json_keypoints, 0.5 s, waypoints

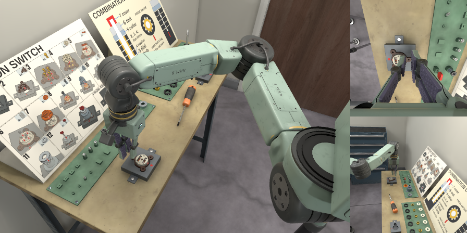R 638 -8 895, 0 0 -100, 100 2 0, 12. Base. Camera 359 332 1457, 28 -65 -71, -90 -43 4
{"arm": {"points": [637.9, -8.1, 1014.5, 622.5, -8.2, 894.5, 654.2, -7.7, 894.6]}, "base": [0.0, 0.0, 0.000]}

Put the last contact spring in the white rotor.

{"arm": {"points": [715.8, 69.2, 1003.5, 698.6, 68.9, 883.5, 733.6, 69.5, 883.6]}, "base": [0.0, 0.2, 0.000]}
